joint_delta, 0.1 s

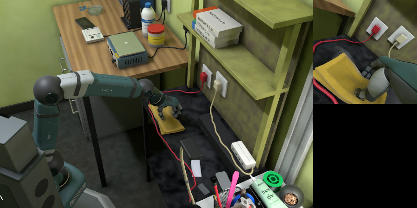R joints 41 7 108 28 6, 476 -331 690, 5 5 -100, 70 -72 0, 39, tips 15 19 124, 21 72 125, 4 75 125. Torso joints 194. Camera -496 -725 1672, 68 32 -66, 41 -91 -2

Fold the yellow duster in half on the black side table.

R499494491515501499t500499501i500499500m500499500
